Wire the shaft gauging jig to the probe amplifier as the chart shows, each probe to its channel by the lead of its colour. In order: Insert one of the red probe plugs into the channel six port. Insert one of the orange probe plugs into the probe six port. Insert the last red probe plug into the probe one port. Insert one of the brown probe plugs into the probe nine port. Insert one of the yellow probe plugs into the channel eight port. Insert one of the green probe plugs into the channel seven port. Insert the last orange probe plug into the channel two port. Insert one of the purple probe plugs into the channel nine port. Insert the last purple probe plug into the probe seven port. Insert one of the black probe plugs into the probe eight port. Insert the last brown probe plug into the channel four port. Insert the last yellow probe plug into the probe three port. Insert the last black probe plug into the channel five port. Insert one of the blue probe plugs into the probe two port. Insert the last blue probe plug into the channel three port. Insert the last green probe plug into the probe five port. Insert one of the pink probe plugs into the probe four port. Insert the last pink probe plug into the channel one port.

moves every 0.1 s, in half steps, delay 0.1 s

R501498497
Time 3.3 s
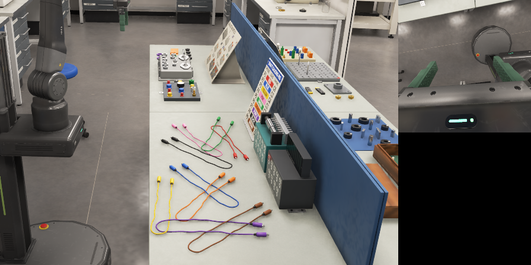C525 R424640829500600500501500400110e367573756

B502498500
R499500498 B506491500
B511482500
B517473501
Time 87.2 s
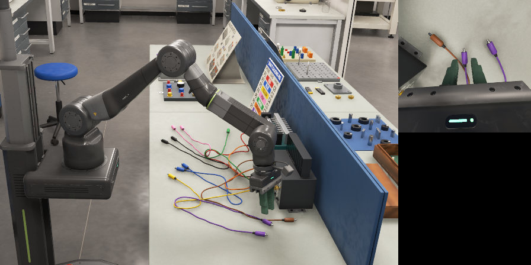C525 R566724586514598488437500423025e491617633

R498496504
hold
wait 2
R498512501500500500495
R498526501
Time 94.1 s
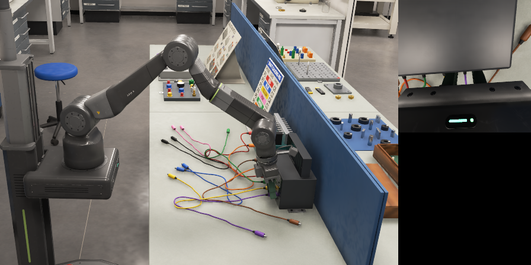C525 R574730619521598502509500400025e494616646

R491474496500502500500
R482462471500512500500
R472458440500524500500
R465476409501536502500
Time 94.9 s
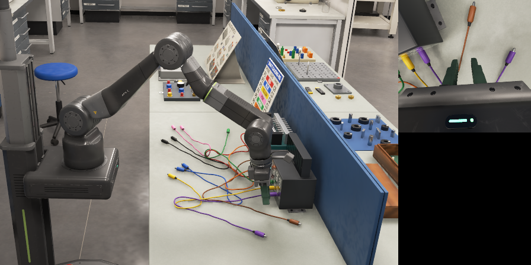C525 R566723594519598496476500403025e488612635

R468506402499538503500
R475504426499530503500
R484502451500520500500
R491498477
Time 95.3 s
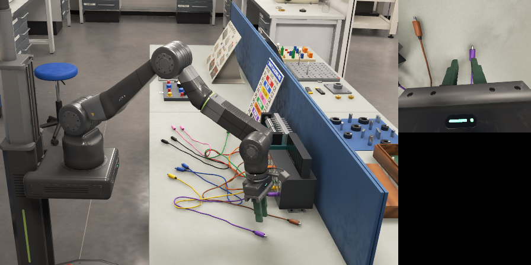C525 R560724575516598491452500412025e487616625

hold
R498498501498500501500
hold
hold
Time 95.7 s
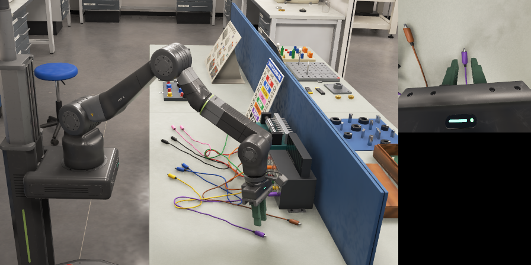C525 R559724570516598490447500415025e487617624

R499504503
R498510504
R497522502
R498532501
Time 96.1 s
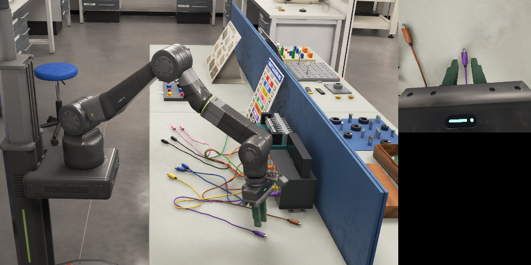C525 R559726570515598490447500415025e488618623

R498536501
R499534503499502498500
R497526502
R497518502
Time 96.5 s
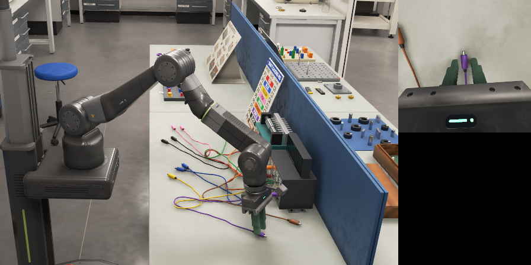C525 R559733570516598490446500416025e490621622

R498506501500500500500
hold
hold
R497498502500500500476
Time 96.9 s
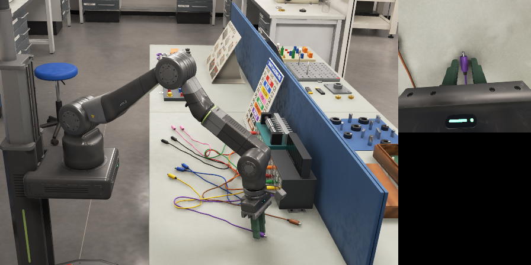C525 R559736570515598490446500416025e491623622

hold
hold
hold
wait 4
R499484503
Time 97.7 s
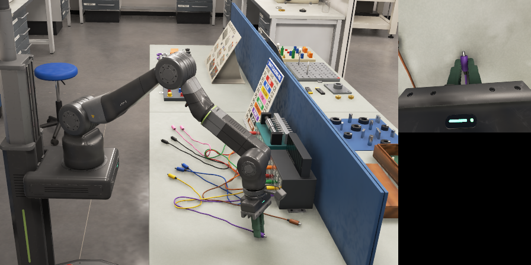C525 R559736570515598490446500416013e491623622

R497468507
R489448528500496500500
R478438556500492500500
R469452590500486500500
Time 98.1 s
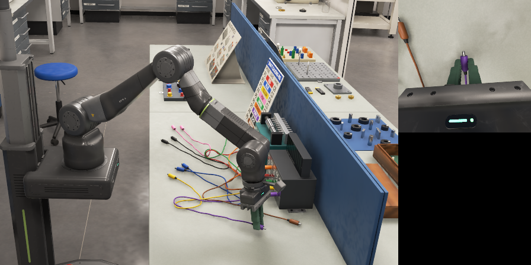C525 R558728574516598490447500415013e488618624

R458478615500482500500
R454492627500482500500
R454494627500482500500
R454494627501482502500
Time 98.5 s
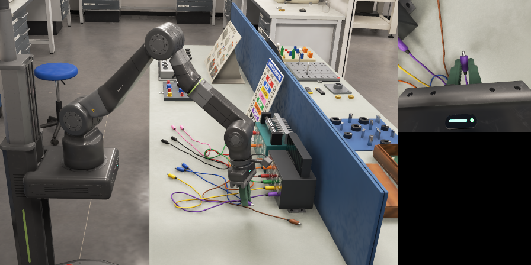C525 R550724594517598492457500410013e481605636

R454496627501482502500
R457496628500480500500
R462496629500480500500
R482494631503480501500
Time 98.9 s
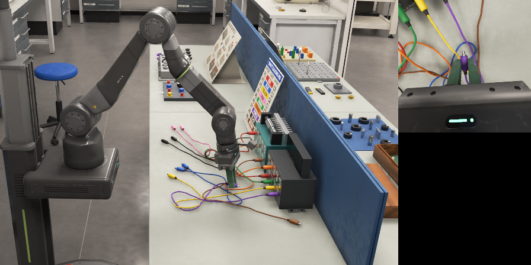C525 R540723625518598494471499404013e475596650

R504494632503482501500
R523496629500482500500
R535496629500482500500
R539494628502482499500
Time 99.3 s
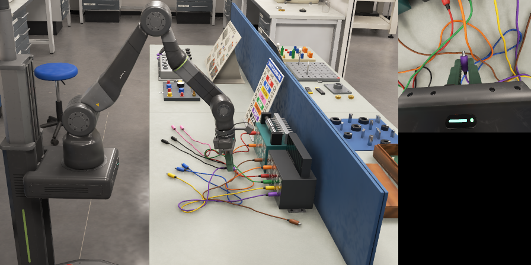C525 R542722652518598496485499401013e473593665

R538496627502482499500
R540496626502482499500
R540496626503482501500
R543500626503482501500
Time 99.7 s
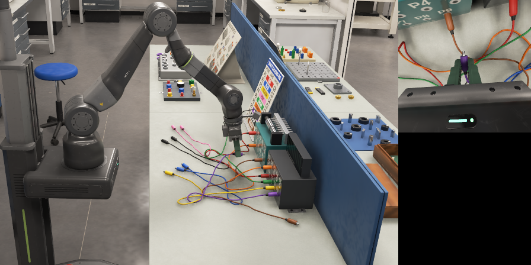C525 R550722679519598499498499400013e475597678

R545506618502484499500
R543524581500488500500
R538538542
R527536514502498499500
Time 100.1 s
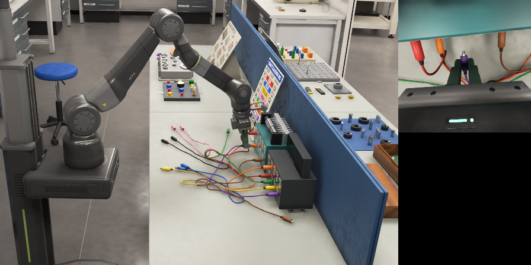C525 R560725701518598501508499400013e480604690

R515522502
R504508500
hold
R499498498
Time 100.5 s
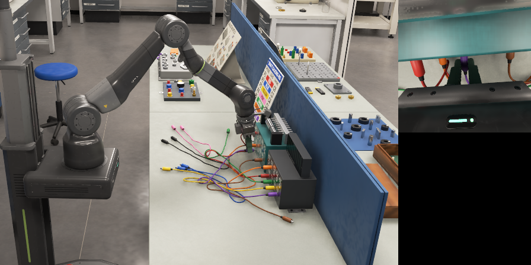C525 R563730702518598502509500400013e484609692

hold
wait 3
R498498497
hold
hold
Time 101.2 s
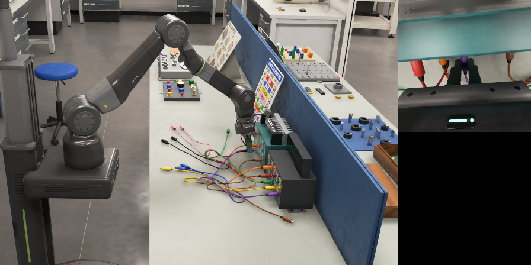C525 R563730702518598502508500400013e484609692

hold
R500500500501500497500
R504500500500500496500
R504500500500500493500
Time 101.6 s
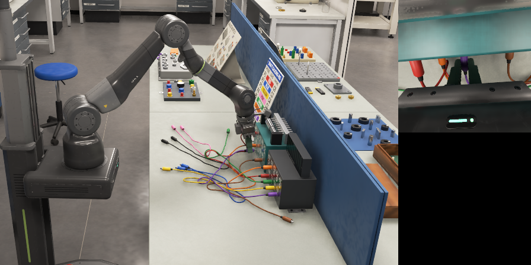C525 R563730702519598502508500400013e484609691

R504502500500500493500
R506502499501500494500
R509500499
R512498500
